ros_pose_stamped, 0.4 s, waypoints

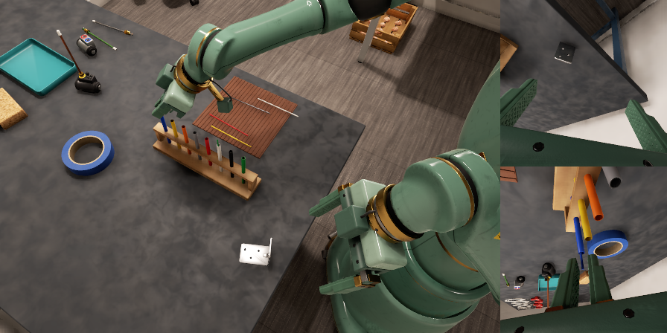R 680 -243 136, 61 -9 -78, 16 99 0, 13. L 393 88 192, 48 0 -88, 0 100 0, 110. Camera 517 250 705, -3 -52 -86, -100 4 1
right_pose: {position: {x: 0.6805, y: -0.2434, z: 0.1364}, orientation: {x: 0.076, y: 0.941, z: -0.024, w: 0.328}}
right_gripper: {position: 0.0126}
left_pose: {position: {x: 0.3929, y: 0.0878, z: 0.1922}, orientation: {x: 0.002, y: 0.969, z: 0.000, w: 0.246}}
left_gripper: {position: 0.1100}

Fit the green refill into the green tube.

right_pose: {position: {x: 0.6662, y: -0.2337, z: 0.1656}, orientation: {x: 0.080, y: 0.948, z: -0.024, w: 0.306}}
right_gripper: {position: 0.0176}
